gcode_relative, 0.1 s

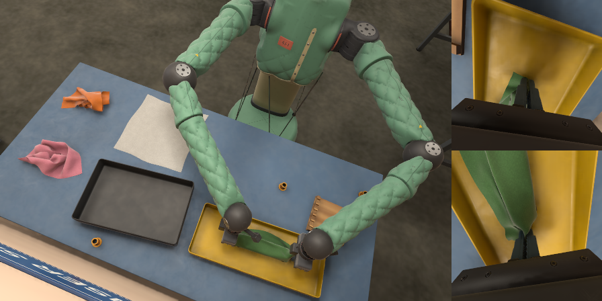R 985 14 23, 9 1 -100, 99 7 9, 4. L 971 268 23, 9 0 -100, 99 7 9, 4. Base. Camera 1199 -26 1089, -45 -8 -89, -35 93 9

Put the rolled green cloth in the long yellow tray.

T1 G91 G1 X-0.1 Y-0.3 Z-0.5 A0.0 B0.0 C0.0 S43.5
T2 G91 G1 X0.2 Y0.1 Z-0.6 A0.0 B0.0 C0.0 S43.9
